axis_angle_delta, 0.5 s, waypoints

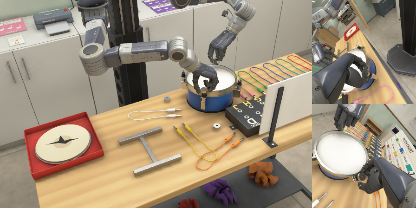R 523 40 135, 0 -1 -100, 20 98 -1, 30, tips 15 24 124, 24 69 125, 6 69 125, -10 39 65, -21 39 60. L 366 232 134, -1 -1 -100, 8 100 -1, 19, tips 14 -30 124, 23 -65 125, 6 -64 125, -10 -42 57, -22 -41 52. Base. Camera 1361 -614 866, -71 37 -60, 50 86 -6

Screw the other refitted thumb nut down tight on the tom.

right position: 0.1 0.0 -0.1; rotation: 0.00 0.00 1.00 54.6; gripper: 3.0; thumb: 0.0 0.0 0.0; index: 0.0 0.0 0.0; middle: 0.0 0.0 0.0; ring: 0.0 0.1 0.0; little: 0.0 0.0 0.0
left position: 0.1 -0.1 0.0; rotation: 0.00 -0.01 -1.00 54.4; gripper: 0.4; thumb: 0.1 -1.7 -0.5; index: 0.0 0.8 -0.2; middle: 0.0 0.7 -0.3; ring: 0.0 0.0 0.0; little: 0.0 0.0 0.0
